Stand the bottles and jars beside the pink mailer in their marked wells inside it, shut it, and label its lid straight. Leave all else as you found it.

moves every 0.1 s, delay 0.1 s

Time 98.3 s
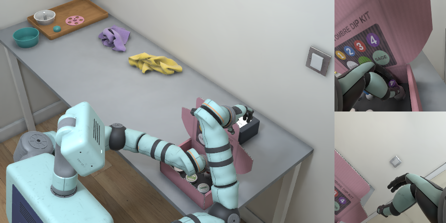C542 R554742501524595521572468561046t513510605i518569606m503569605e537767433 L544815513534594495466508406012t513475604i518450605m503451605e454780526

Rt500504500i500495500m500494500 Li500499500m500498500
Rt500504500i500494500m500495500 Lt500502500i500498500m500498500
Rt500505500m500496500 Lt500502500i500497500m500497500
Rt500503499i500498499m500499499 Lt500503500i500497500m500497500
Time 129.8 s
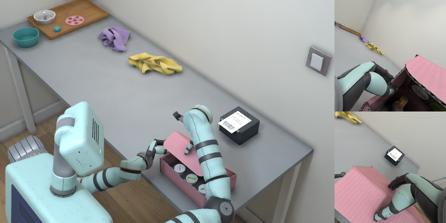C542 R523786517467594495573529562065t513496605i518571605m503576606e534768438 L504805537595522522523500403001t513469604i518455605m502455605e402829505

R499503499505500494500m500502500
R500502500505500495500t500511502i500497500m500497500
R501501500504500495500i500497500 L501499499
R501502500504500495500
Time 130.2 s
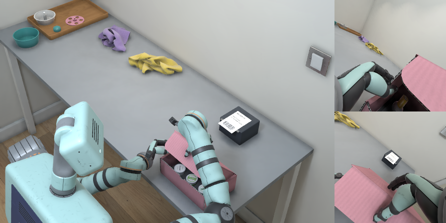C542 R524788518476597502575517563062t512497605i518568605m503576606e534772436 L504805537595522522523500403001t512469604i518455605m502455605e402829505

R501502500505500495500i500498500
R501502500504500496500t500506500i500498500m500499500
R500503500503500496500t500506500
R500503500503500496500
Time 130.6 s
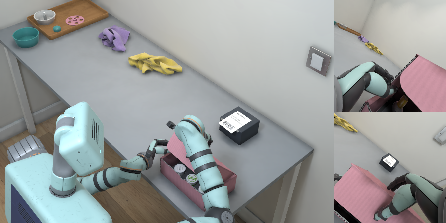C542 R524789518482598508576508564057t513500605i518566605m503573606e535774434 L504805537595522522523500403001t512469604i518455605m502455605e402829505

R500502500503500497500
R500502500
hold
R500501499 Lt502487495i499508496
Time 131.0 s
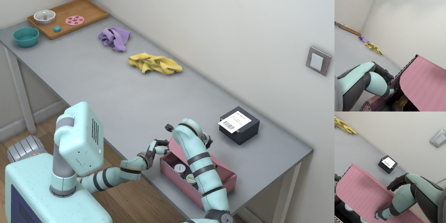C542 R525789518486598511576503564055t512501605i518565605m503573606e535776433 L504805537595522522523500403001t512469604i518455605m502455605e402829505

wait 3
Lt501490497i499506498m501505497
Lt500497499i500502499m500502499
Lt500501500i500499500m500499500
Lt500501500i500499500m500499500
Lt500502500i500498500m500498500
Lt500502500i500498500m500497500
Lt500506500i500493500m500492500
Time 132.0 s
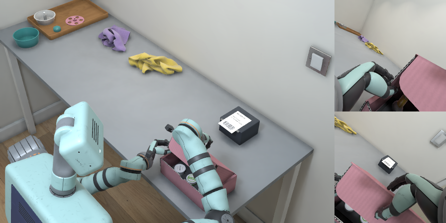C542 R525790518486598511576503564055t513501605i518565605m503573606e535776433 L504805537595523522522500402005t512471604i518454605m502454605e402829505

Lt500507500i500489500m500489500
Rt500506500i500497499m500497499 Lt500505500m501492500
Li500495500
Ri500498500 L498498500
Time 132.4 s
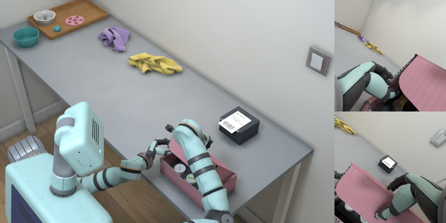C542 R525790518486598511576503564054t513501605i518564605m503572605e535776433 L505805537595523521522500402020t512477604i518444605m503444605e402829506

L491496499
L484493499e490504493
L481492500e489505488
R499500499500500499500t500507500i500496499m500498500 L480491500e488504491
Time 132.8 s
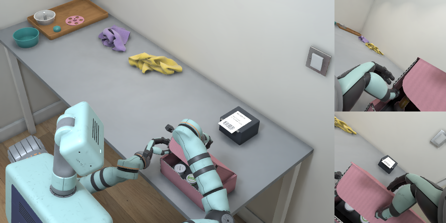C542 R525790518486598511576503564052t513502605i518564605m503570605e535776433 L501804537595523521522500402022t512478604i518443605m503443605e400830504

R497503497502500497500 L479489502t501497500
R494506495505500494500 L479487503
R494508494506500492500i500496500 L479484505t501499500
R494508494506500492500 L479481508
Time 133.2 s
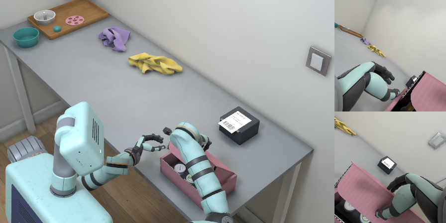C542 R524791518491598515576497564050t513503605i518564605m503568605e535778431 L492800538595523521522500402022t512478604i518443605m503443605e394831502

R494509495506500493500 L480478511e494497511
R494509495506500493500t499507500i499494499m500498500 L481478511
R494509495506500493500 L484481509
R495510495506500493500 L487485507
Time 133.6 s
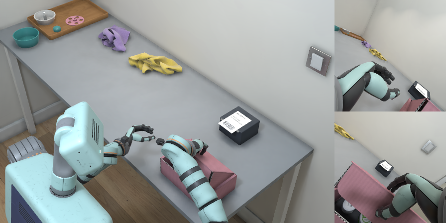C542 R522794516502597524575482563049t513504605i518564605m503568605e535783428 L483791542595523521522500402022t513477604i518443605m503443605e391830505

R495510495506500492500 L492490504
R495510496506500492500 L496494501
R496511496506500493500
R496510496506500493500
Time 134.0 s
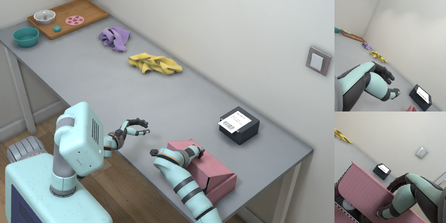C542 R520798514513593534572468561048t513504605i517563605m503567605e534788424 L479787545595523521522500402022t513477604i518443605m503443605e391830506

R497509497505500494500i500495500
R498507497503500496500
R499505498502500497500
hold
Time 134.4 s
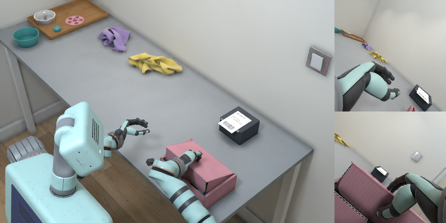C542 R519802513521589541569457558048t513505605i518563605m504567605e533792421 L479787545595523521522500402022t513477604i518443605m503443605e391830506

hold
hold
hold
R498502497496500504500t500505500i500496499
R495504495493500508500t500502500i500499500
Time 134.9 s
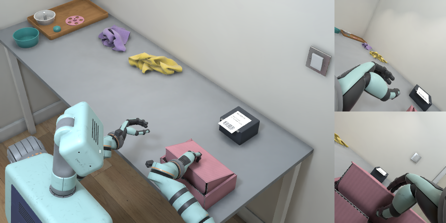C542 R519802513522588542568455558048t513504605i518563605m504567605e533793421 L479787545595523521522500402022t513477604i518443605m503443605e391830506

R494504494491500510500t500499500i500501500m500499500
R494504494490500511500t500499500m500499500
R494504494490500511500t500497500i500502500m500501500
R494504495491500511500t500496500i500503500m500501500e500497505
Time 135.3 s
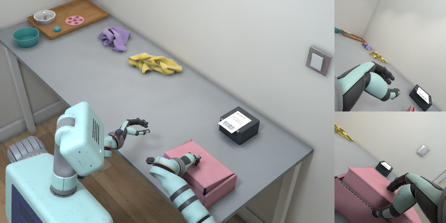C542 R516804511510595530573473562050t513504604i518565605m504571605e532794422 L479787545595523521522500402022t513477604i518443605m503443605e391830506

R496505496491500511500t500494500i500507500m500505500
R497506498491500511500t500492500i500515500m500509500
R498505499494500508500t500495500m500509500
R499505499496500505500t500499500m500509500
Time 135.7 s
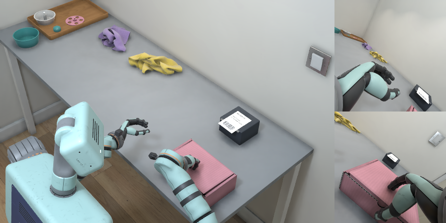C542 R514807509494598517576494565063t513498605i518572606m504576605e532792425 L479787545595523521522500402022t513477604i518443605m503443605e391830506

R500504499t500502500
R500503499499500501500m499506500
R500504499499500501500
hold
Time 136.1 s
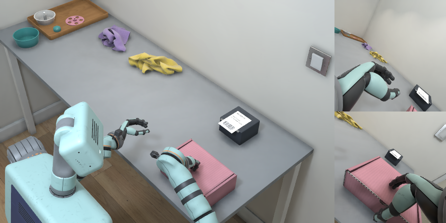C542 R513808509490599514576499565071t513497605i518581605m504581605e531792425 L479787544595523521522500402022t513477604i518443605m503443605e391830506

hold
R506490497500498501500t500502500i500498500m499498501 L512494506505502505500t500504500i500497501m500497500e509494519
R512477492502495501500t500508500i500492500m499491501 L523489512510505511500t500505500i500496501m500496500
R523474485504491502500t500511500i500489500m500487501 L527487514512506513500m500496500
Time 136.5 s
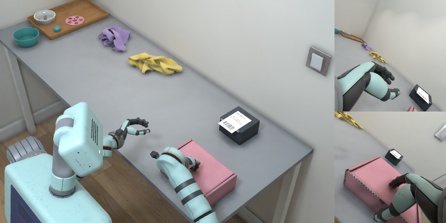C542 R514807508489599513576499566071t513498605i518580605m503583605e532792424 L481786546595525521521503402023t513478604i518442605m503443605e392829509

R533478477506488503500t500511500i500489500m500488500 L526488512512506513500
R538482473507486503500t500511500i500489500m500488500 L526490510512506513500e517480531
R539484473507486503500t500510500i500488500m500488500 L527493509512506513500e516478530
R540485474507486503500t500510500i500489500m500488500 L529496509512506513500e516479527
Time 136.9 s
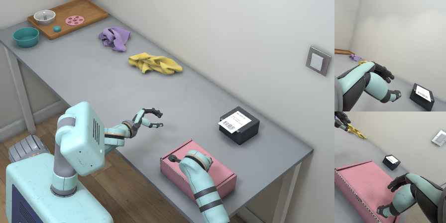C542 R527798500483597519563496577045t513510605i518568606m503568605e539790409 L493783552590540518509523403031t513482604i518439606m503439605e401822523

R539486474507486503500t500509500i500494500m500495500e502502467 L530499509512506513500e516479524
R537488475506487502500t500503500i500497500m500496500e500502474 L529500508512506513500e516479522
R532490477505488502500t500503500e499501481 L529501506512506512500e516478519
R523492482504491502500t500505499i500495499m500496499 L529503506512506512500e517478517
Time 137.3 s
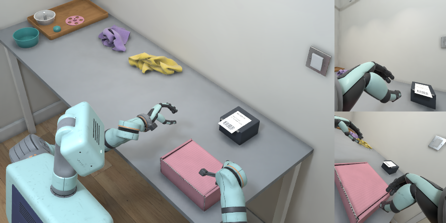C542 R545792489474594524546490588025t513520605i518558606m503558605e540790393 L506783556582554519495541409031t513482604i518439606m503439605e408813534

R515495488503494501500t500502500i500499500m500499500 L529504505511506513500e518478515
R508497494 L529505505511506513500
R503497497500499500500t500499500 L529505505512506513500
R500498499 L529506504512506513500
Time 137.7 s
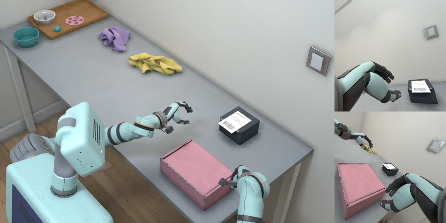C542 R552790484470592526537487592020t513522605i518556605m503556605e540790389 L520786558572565523478554418031t513482604i518439606m503439605e416803540

L529506503511506513500
L529507503511506513500
L529507503512507513500e522476503
L529507503512507513500e523475501
